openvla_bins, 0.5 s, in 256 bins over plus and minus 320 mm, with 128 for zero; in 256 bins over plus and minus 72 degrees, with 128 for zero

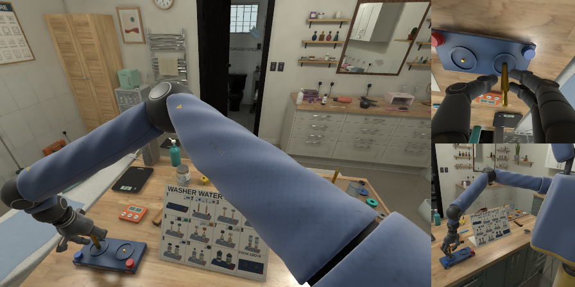R -470 362 754, 1 67 74, -100 -3 4, 21, tips 0 -22 176, 15 21 178, -15 21 178. Base. Camera 801, 0 -86 -51

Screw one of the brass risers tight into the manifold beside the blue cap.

128 128 129 143 81 105 35 128 128 128 128 128 128 128 128 128 128 128 128
